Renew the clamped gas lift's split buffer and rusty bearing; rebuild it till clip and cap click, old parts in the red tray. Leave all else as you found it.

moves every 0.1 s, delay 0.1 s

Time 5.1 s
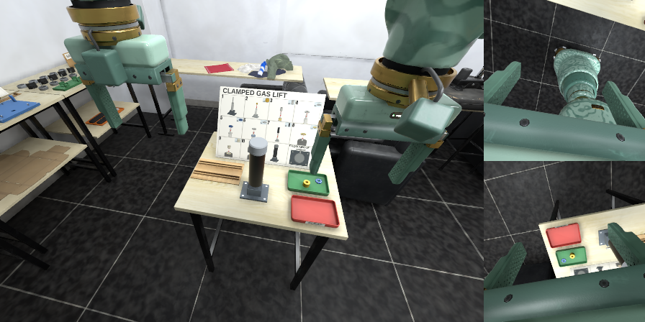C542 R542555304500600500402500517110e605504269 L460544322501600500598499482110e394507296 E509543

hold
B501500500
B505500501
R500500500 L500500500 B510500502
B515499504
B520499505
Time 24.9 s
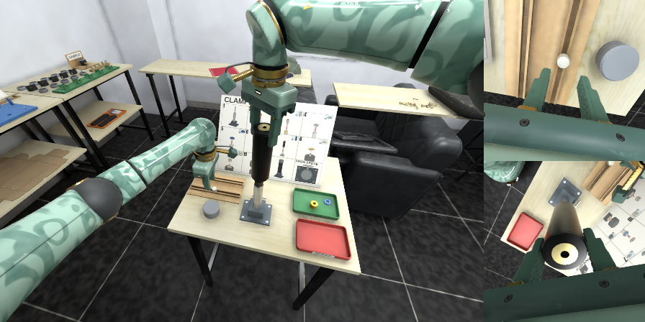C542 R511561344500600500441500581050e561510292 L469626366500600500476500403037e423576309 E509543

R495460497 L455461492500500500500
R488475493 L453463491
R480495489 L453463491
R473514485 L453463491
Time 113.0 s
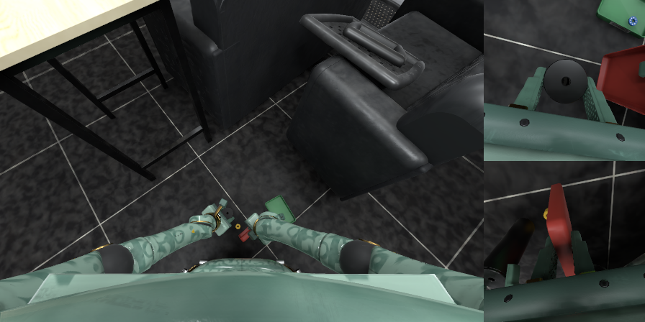C568 R509720259480598497563511423020e559609238 L484718278536588530563501423049e432609238 E500569

R500501499 L500500499
R500507498e500508497 L500506497e500508494
R500514497499500500500e501516496 L500513497499500500500e500516491
R500517498e503520496 L499517498e499520491
R500511503501500500500e503515498 L499510502e499515493
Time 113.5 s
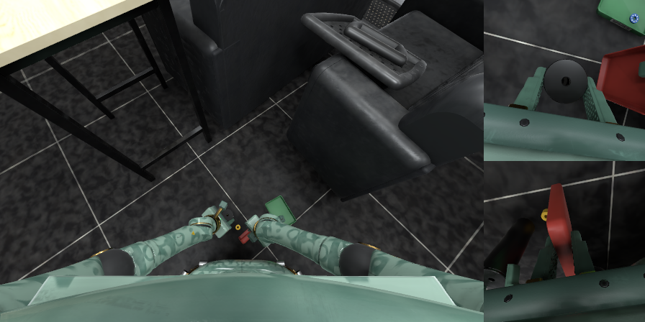C568 R509720256480598496563510423020e559610235 L484718275536589529563500423049e432610233 E500569

Re501506498 L500502503501500500500e502506495
R500499502 L500498502e502501498
Le502500500
hold
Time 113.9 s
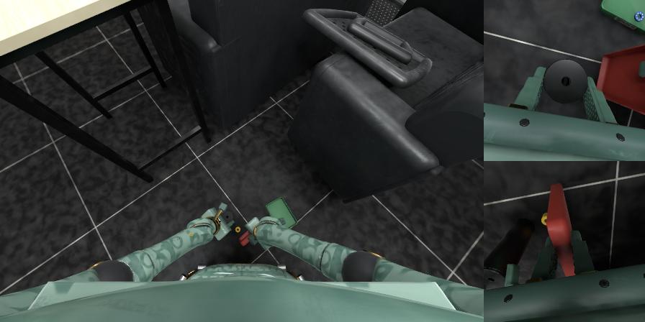C568 R509719255480598498563511423020e559609233 L484718274536588530563501423049e433609230 E500569

hold
R499500501 L501499498
R498500503 L502499497
R496499504 L504498495
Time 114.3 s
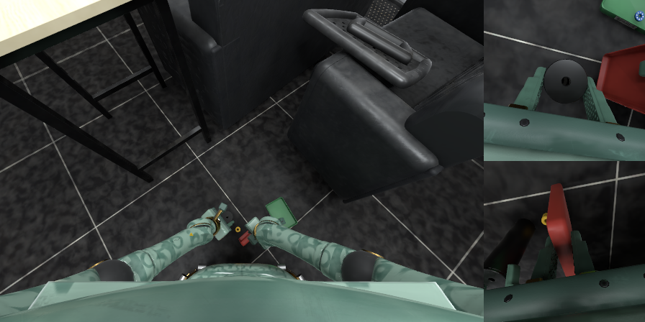C568 R509719256480598497563511423020e558609234 L484718274536588530563501423049e433609230 E500569

R496499505 L505498495
R496499505 L505499494
R496499506 L504499494
R495499505 L504499493
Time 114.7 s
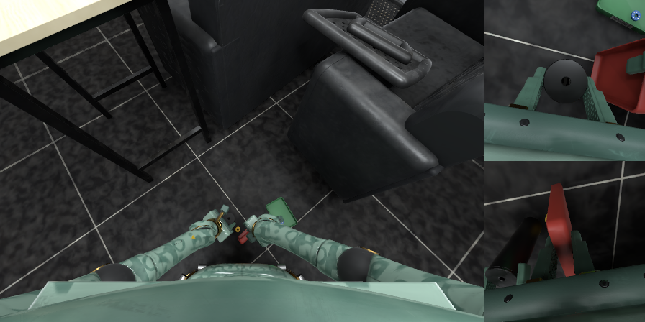C568 R507719258480598497563511423020e556609235 L486718272536588530563501423049e435609228 E500569

R495499505 L505498494
R497500504 L504499495
R498500504 L503498496
R498499502
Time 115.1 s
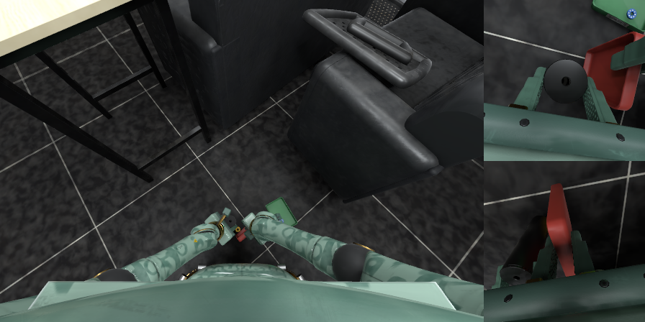C568 R505719260480598497563511423020e554608237 L488718270536588530563501423049e436609226 E500569

hold
L501499500
hold
hold
